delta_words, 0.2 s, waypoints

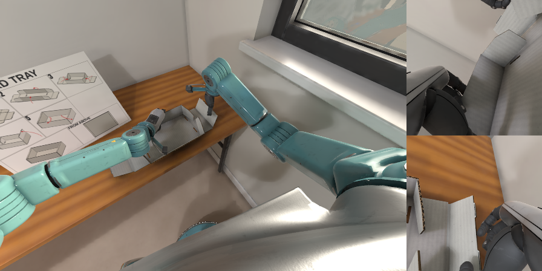R 26 466 461, -2 97 -23, 5 23 97, 29, tips 16 16 107, 16 76 106, 6 44 75. L -191 493 417, -19 85 50, -29 44 -85, 49, tips 9 -5 124, 13 -94 125, 6 -43 73. Base. Camera 527, 0 82 57, 100 0 0

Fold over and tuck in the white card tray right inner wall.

R right 21 up 8 away 12 tipnear 1 ccw 10 close 1t500500500i500501502m500500500 L left 2 down 16 tipaway 0 open 3t507504500i503504501m500500499 B500500500
